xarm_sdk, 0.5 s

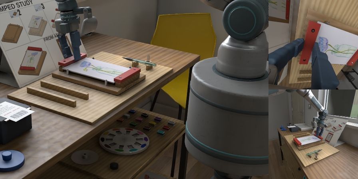R 620 244 833, -20 -7 -98, -90 -37 22, 28. Base. Camera -788 1079 1410, 72 -57 -40, -61 -79 5
arm.set_servo_cartesian([620.0, 243.9, 833.5, 167.5, 0.4, -67.8])
arm.set_gripper_position(260)
base.move(0.0, 0.0, 0.0)

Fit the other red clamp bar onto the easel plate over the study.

arm.set_servo_cartesian([619.8, 243.4, 820.7, 167.5, 0.4, -67.8])
arm.set_gripper_position(0)
base.move(0.0, -0.1, 0.0)
